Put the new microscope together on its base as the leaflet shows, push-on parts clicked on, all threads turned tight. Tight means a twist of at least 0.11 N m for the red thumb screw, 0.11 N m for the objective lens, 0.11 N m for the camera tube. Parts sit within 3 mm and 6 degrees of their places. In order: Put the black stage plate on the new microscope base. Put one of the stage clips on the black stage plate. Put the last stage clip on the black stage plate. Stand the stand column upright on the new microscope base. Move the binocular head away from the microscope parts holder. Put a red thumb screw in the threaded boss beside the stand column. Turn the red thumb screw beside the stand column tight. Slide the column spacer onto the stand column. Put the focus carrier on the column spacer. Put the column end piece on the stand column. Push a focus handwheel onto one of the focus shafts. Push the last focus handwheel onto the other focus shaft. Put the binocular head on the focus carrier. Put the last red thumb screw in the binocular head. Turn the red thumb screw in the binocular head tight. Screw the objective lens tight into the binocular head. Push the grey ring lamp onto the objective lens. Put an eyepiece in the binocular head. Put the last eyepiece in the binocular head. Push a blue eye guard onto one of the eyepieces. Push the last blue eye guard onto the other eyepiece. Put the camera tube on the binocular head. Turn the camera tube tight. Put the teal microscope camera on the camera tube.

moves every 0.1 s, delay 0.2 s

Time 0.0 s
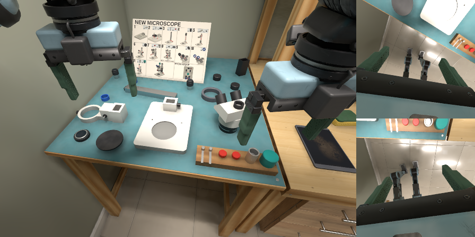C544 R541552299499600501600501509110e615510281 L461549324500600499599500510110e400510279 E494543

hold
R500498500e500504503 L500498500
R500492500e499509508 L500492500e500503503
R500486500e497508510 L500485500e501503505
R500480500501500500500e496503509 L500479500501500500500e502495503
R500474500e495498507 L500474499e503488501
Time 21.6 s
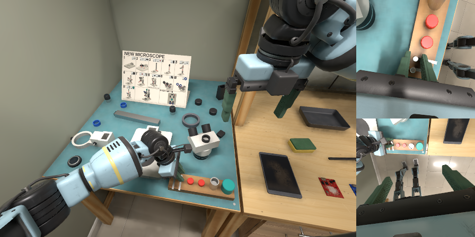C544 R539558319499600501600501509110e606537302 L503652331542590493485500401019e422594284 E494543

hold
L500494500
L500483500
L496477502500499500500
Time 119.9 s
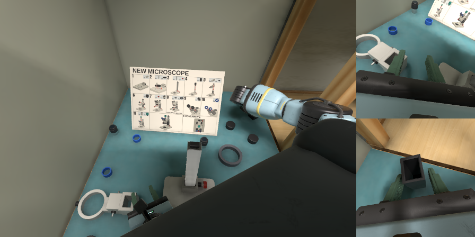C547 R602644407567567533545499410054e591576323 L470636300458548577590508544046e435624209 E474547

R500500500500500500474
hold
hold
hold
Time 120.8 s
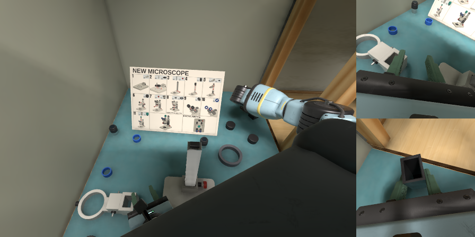C547 R601642406566568534546500411036e594574322 L470636300458548577590508544046e435624209 E474547

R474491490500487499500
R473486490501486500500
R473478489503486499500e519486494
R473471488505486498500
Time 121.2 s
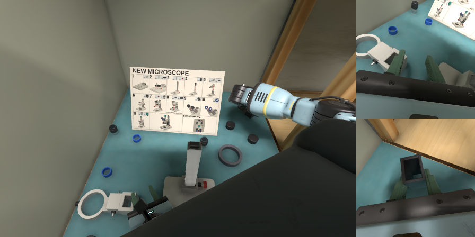C547 R592637403560567544560499420036e601572319 L470636300458548577590508544046e435624209 E474547

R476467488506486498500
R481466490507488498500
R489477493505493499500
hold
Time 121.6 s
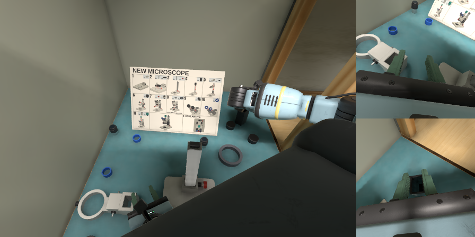C547 R581623398551561561575503434028e609565316 L470636300458548577590508544046e435624209 E474547

hold
R497504495498500500526
R494508488497500501500
R493510485497501501500
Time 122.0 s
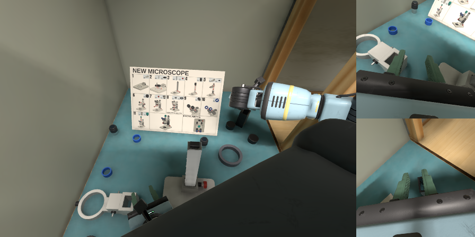C547 R579620396548560564578504437033e610564315 L470636300458548577590508544046e435624209 E474547

R493511485496501501500
R492512485496501501500
R492511486496501501500
R493510487496500501500
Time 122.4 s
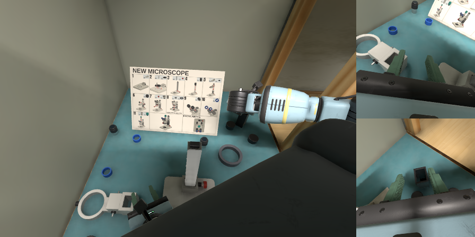C547 R575625389548564560577502436054e610566315 L470636300458548577590508544046e435624209 E474547

R495508489497500500500
R497505493
hold
hold
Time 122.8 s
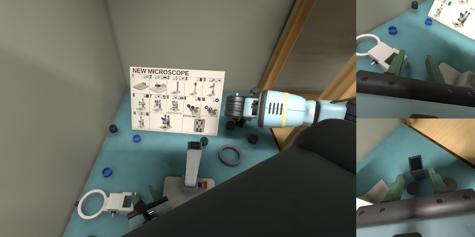C547 R573628385548567557577500436054e609568315 L470636300458548577590508544046e435624209 E474547

hold
R505508505500501501500
R509516510
R509519512
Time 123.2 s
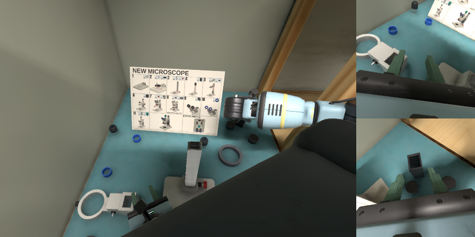C547 R574630386548567557577500436054e609568315 L470636300458548577590508544046e435624209 E474547

R509519511
R509519511
R509519511
R508518510
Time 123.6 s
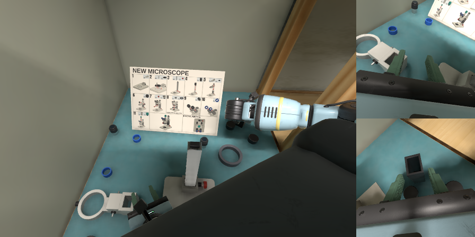C547 R578638391548567557576500435054e607571315 L470636300458548577590508544046e435624209 E474547

R507515508e495502502
R504508504
hold
R500501500
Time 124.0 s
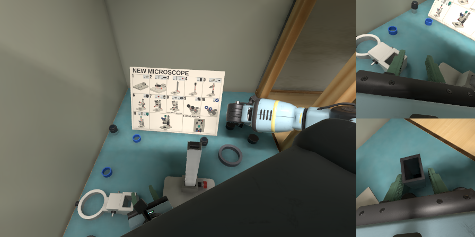C547 R581644394548567557576500435054e605573316 L470636300458548577590508544046e435624209 E474547

hold
R500500500500500500474
hold
hold
hold
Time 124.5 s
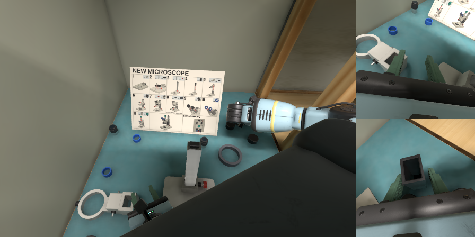C547 R581644394548567557576500435044e605573316 L470636300458548577590508544046e435624209 E474547

R500498500
R500491500
R499483501
R496479504502501502500
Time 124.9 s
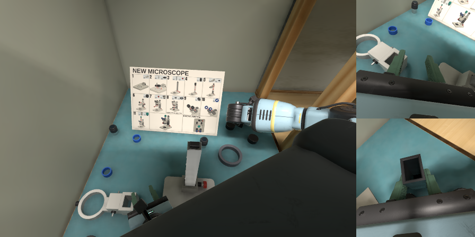C547 R581644394548567557576500435036e605572316 L470636300458549577590508544046e435624209 E474547

R492477507503502504500
R489474509505503505500
R487472510506503506500
R489475509506503505500
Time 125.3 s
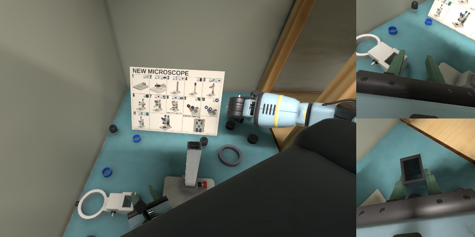C547 R578634396546567558575505434036e606569317 L470636300458548577590508544046e435624209 E474547

R493483506504502504500
R497492503
R500497501
hold
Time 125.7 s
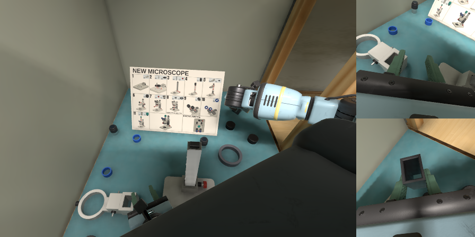C547 R574625400544566561572516432036e606568317 L470636300458548577590508544046e435624209 E474547

hold
B496501500
B486502500
B471505500
B457507501
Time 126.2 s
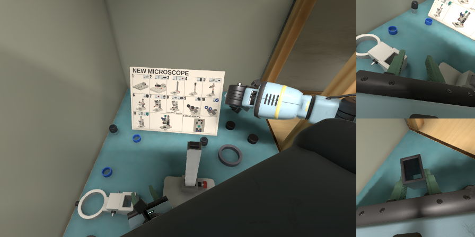C548 R575625399544566561572515432036e607568315 L470636300458549577590508544046e436624207 E474547

B448509501
R500498498 B444509501
B447509500
B453508500
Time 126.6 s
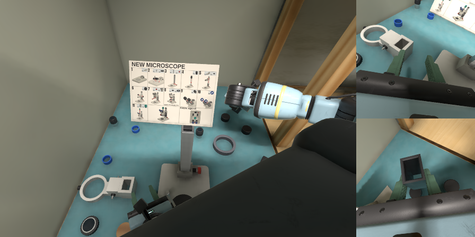C547 R574625400544566561572516432036e607568315 L470636300458548577590508544046e436624206 E474547

B463506500
B477504501
B492502501
hold
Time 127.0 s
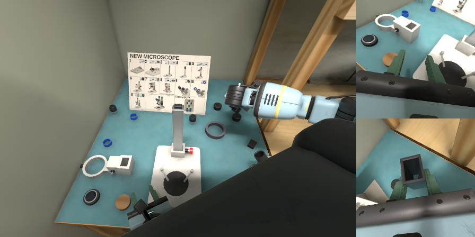C547 R574625400543566562572516432036e606568318 L469636300458548577590508544046e435624209 E474547

hold
R500500500
hold
hold
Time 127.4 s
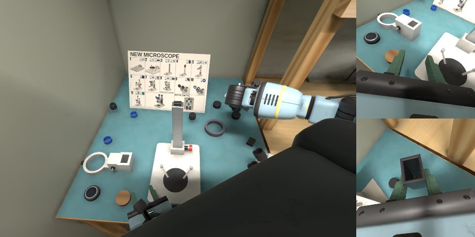C548 R574625399544566561572515432036e606568317 L470636300458549577590508544046e435624208 E474547

hold
R499499500499499500500
R494491497497495500500
R489482494494490500500
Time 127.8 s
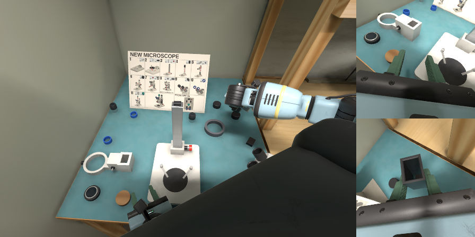C547 R574625400544566561572515432036e606568317 L470636300458549577590508544046e435624209 E474547

R485476491492486500500
R484475490491484499500
R483475490491484499500
R482476490492484500500
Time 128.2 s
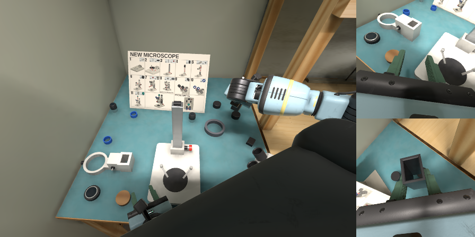C547 R568616396532573561584508446036e610562316 L470636300458548577590508544046e435624209 E474547

R481476490493483500500
R481477489493482500500
R480478489494483501500
R480479489495483501500
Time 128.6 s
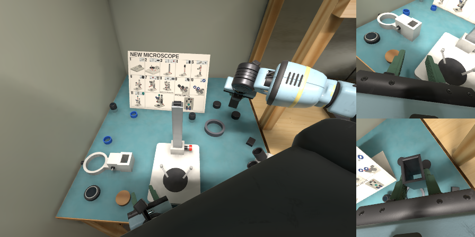C547 R561607392519579559594503466036e613557315 L470636300458548577590508544046e435624209 E474547

R481480489496483501500
R481481489496483501500
R480482487497483501500
R479482487497483501500
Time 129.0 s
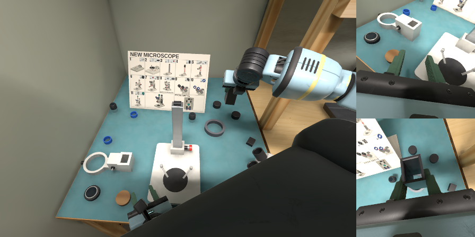C547 R551597387501584555600503494036e615554314 L470636300458548577590508544046e435624209 E474547

R479482487498482501500
R480483486498481502500
R481482486498482502500e503491499
R481482486499482502500
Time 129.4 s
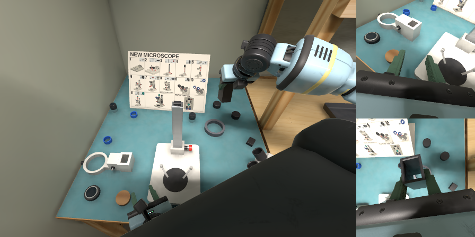C547 R542589381485585550598505522036e616552313 L470636300458548577590508544046e435624209 E474547

R481483485499482501500
R481483485500482501500
R481483486500482502500
R482483486500481503500
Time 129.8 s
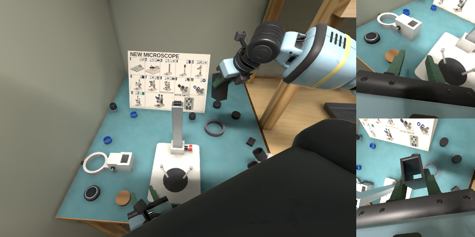C547 R535582375472586543589507544036e616549314 L470636300458548577590508544046e435624209 E474547

R482484485501482503500
R482483485502482503500
R482484485502482503500
R481484486502482504500
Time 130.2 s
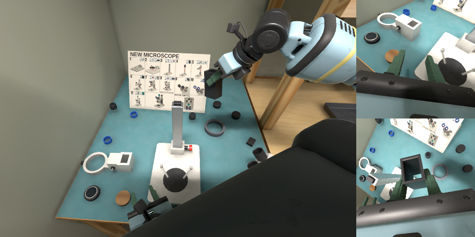C547 R527575369458584535574509567036e616548314 L470636300458548577590508544046e435624209 E474547

R480486486503482504500
R480487487503483504500
R479487487504483505500
R478488487504483506500
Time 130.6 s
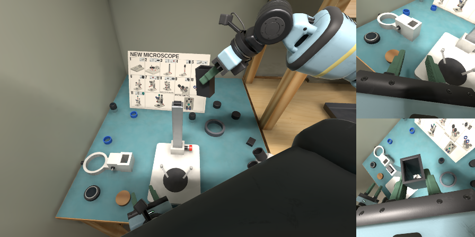C547 R518569362446580525552509585036e613548316 L470636300458548577590508544046e435624209 E474547

R478490488505483506500
R476491489505483506500
R475493490506484507500e490503507
R475496491506485507500
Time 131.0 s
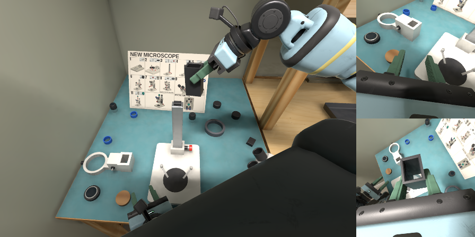C547 R509564357434574514527506596036e610550319 L470636300458548577590508544046e435624209 E474547

R483503493504490505500
R490511496502494503500
R497509498
hold
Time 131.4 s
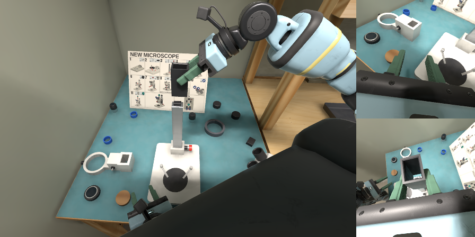C547 R500564354426568506509501600036e607553321 L470636300458549577590508544046e435624209 E474547

R500500500
hold
hold
hold
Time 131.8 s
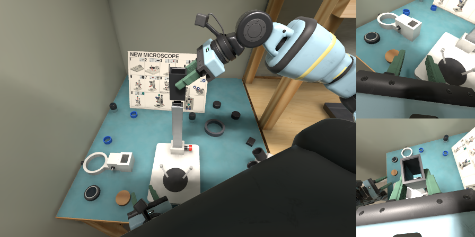C547 R499566353426567505507500600036e607553321 L470636300458548577590508544046e435624209 E474547

R500507497
R500513494
R500515495500499501500
R501513498
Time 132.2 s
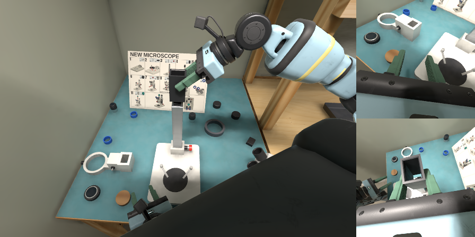C547 R499568352426567505507500600036e607554320 L470636300458549577590508544046e435624209 E474547

R500507500
R500502500
hold
hold
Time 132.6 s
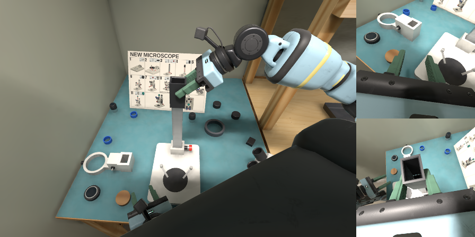C547 R499572352425566505506500600036e608555320 L470636300458548577590508544046e435624209 E474547

R500510500
R500522500
R500533500
R500538500
R500541500
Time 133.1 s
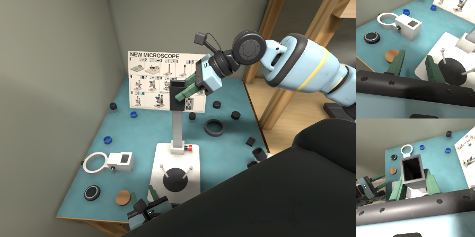C547 R499578352425566505506500600036e609558318 L470636300458549577590508544046e435624209 E474547

R500541500e502509496
R500541500
R501540500
R501541499
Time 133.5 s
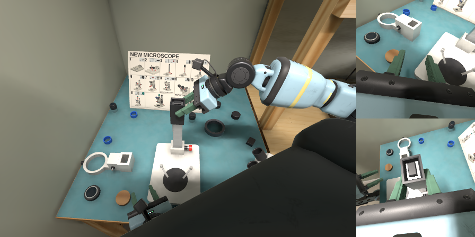C547 R499596352425566505506500600036e610563317 L470636300458549577590508544046e435624209 E474547

R501541500500501500500
R500540500
R500539500
R500533500
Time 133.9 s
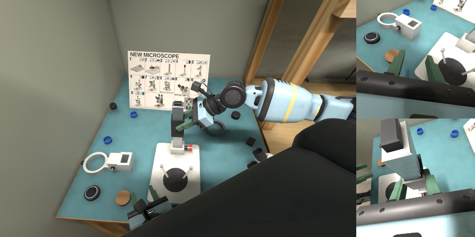C547 R499617352425566505507500600036e608569315 L470636300458548577590508544046e435624209 E474547

R501526500
R500518500
R500512500
R500506500
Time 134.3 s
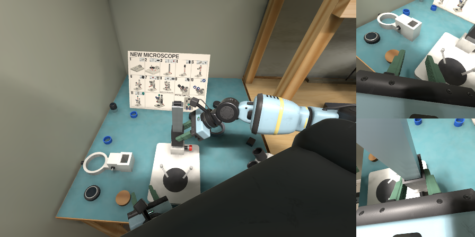C547 R499628352425566505507500600036e606574314 L470636300458548577590508544046e435624209 E474547

hold
hold
hold
E508500
